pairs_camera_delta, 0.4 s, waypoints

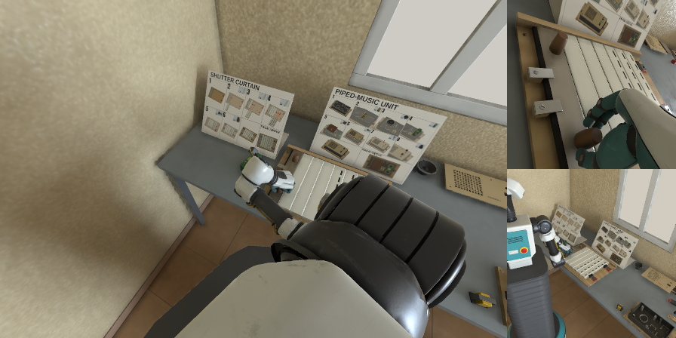R 108 78 824, 1 59 81, 95 -26 18, 29, tips 16 24 124, 24 68 125, 6 67 125, -10 42 57, -22 41 51. Base. Head -42 54. Camera 1542, 0 -58 -81

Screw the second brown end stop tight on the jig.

position x=+1 y=+0 z=+1 rotation rx=-0.6 ry=-23.4 rz=-31.9 grip=+1 thumb thumb_x=+0 thumb_y=+1 thumb_z=+0 index index_x=+0 index_y=+0 index_z=+0 middle middle_x=+0 middle_y=+1 middle_z=+0 ring ring_x=+0 ring_y=-2 ring_z=+5 little little_x=+1 little_y=-2 little_z=+7 | base forward=+0 left=+0 turn_left=+0.0
